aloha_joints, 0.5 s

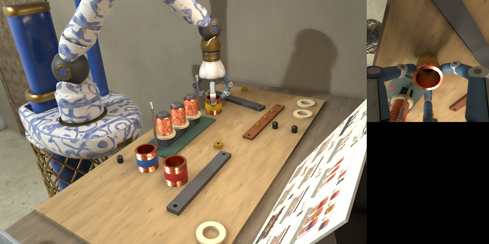R joints -37 30 19 107 -13 46 53, 336 352 54, 0 0 -100, 98 18 0, 53, tips 0 -34 135, 30 18 135, -29 17 135. Torso joints 531. Base. Camera 993 -407 498, -65 60 -46, 71 70 -9
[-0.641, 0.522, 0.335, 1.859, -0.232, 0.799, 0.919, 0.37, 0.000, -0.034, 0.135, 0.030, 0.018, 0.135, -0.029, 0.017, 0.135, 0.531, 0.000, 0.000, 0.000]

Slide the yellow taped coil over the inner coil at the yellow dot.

[-0.636, 0.509, 0.339, 1.856, -0.226, 0.814, 0.913, 0.26, 0.000, -0.027, 0.137, 0.017, 0.010, 0.132, -0.018, 0.010, 0.132, 0.531, 0.000, 0.000, 0.000]
